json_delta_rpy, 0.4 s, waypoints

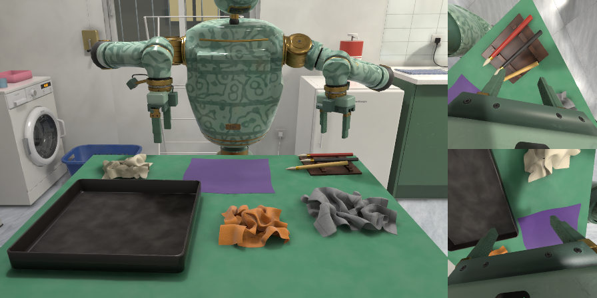R 538 -183 177, -1 -1 -100, -100 0 1, 110. L 383 336 135, -3 8 -100, 73 68 3, 68. Base. Camera 1461 57 479, -93 -7 -36, -7 100 -1

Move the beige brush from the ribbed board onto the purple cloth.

{"right": {"position": {"x": 1.0, "y": -0.7, "z": -0.6}}, "left": {"position": {"x": 6.7, "y": -24.6, "z": -20.0}, "rotation": {"roll": 1.0, "pitch": 1.6, "yaw": -17.6}, "grip": 0.53}, "base": {"forward": -0.1, "left": 0.4, "turn_left": 0.0}}
